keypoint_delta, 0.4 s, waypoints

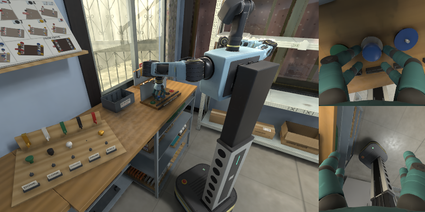R 479 405 1245, 0 100 0, 98 0 -20, 112, tips 19 -66 131, 19 66 131, -19 66 131, -19 -66 131. L 0 622 1167, 0 100 0, 78 0 63, 38, tips 19 27 131, 19 -27 131, -19 -26 131, -19 26 131. Base. Camera 676, 0 52 86, 100 0 0

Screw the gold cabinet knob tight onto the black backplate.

R500500500500500500500500500i500500500m500500500r500500500 L505500513447500515553500483t500500500i500500500m500500500r500500500 B500500500
